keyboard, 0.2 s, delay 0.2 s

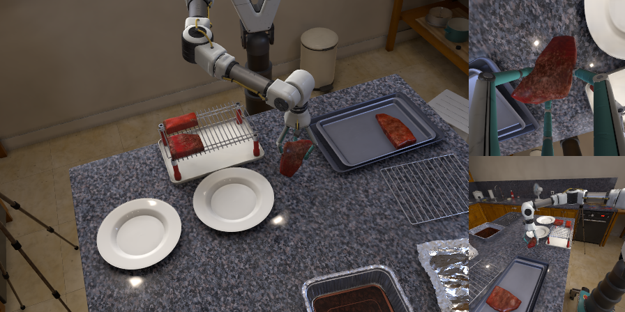R 126 1186 1115, 0 100 0, -81 0 58, 56, tips 0 -37 199, 27 17 198, -28 19 199. Base. Camera 1258, -5 73 68, 100 7 0

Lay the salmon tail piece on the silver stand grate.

> r22 x22 thumb 0 -3 2 index 4 3 2 middle -4 1 2
